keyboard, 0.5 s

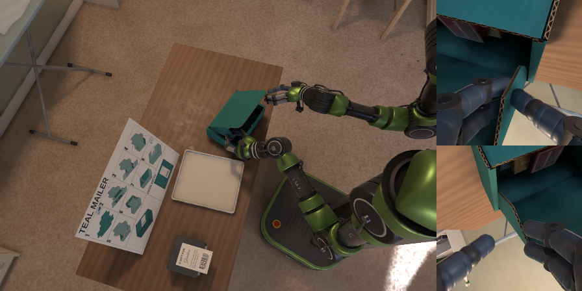R 195 1047 644, -84 49 23, -44 -36 -83, 27, tips 0 -22 145, 12 21 147, -12 21 147. L 33 1083 481, -52 51 69, -68 24 -69, 0, tips 0 8 144, 12 -6 146, -12 -6 146. Base. Camera 1197, -1 93 37, 100 1 0

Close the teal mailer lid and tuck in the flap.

R> a19 r75 s26 k25 e22 j12
